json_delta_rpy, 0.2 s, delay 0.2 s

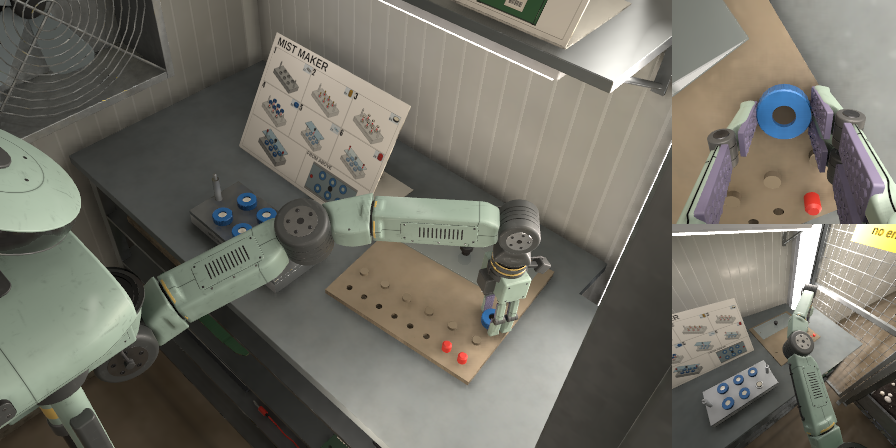R 796 -378 33, 0 0 -100, -46 -89 0, 43. Camera 33 -721 1074, 49 50 -71, 71 -70 0

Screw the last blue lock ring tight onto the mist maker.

{"arm": {"position": {"x": -4.4, "y": 8.9, "z": 30.5}, "rotation": {"roll": 0.0, "pitch": 0.0, "yaw": 0.2}, "grip": 0.31}}
